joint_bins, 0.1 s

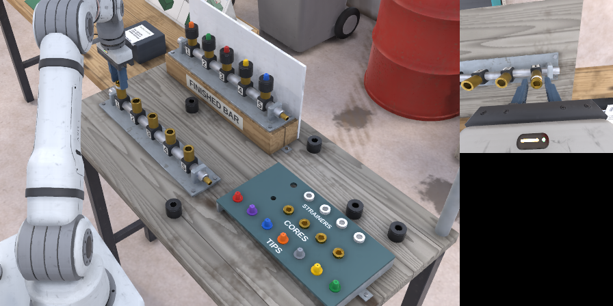R joints -54 46 74 0 60 50, 440 530 110, -1 0 -100, -6 100 0, 34. Torso joints 517. Base. Camera -29 -668 1048, 41 59 -70, 82 -58 -1

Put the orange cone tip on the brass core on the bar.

128 126 128 128 129 128 80 128 128 128 128
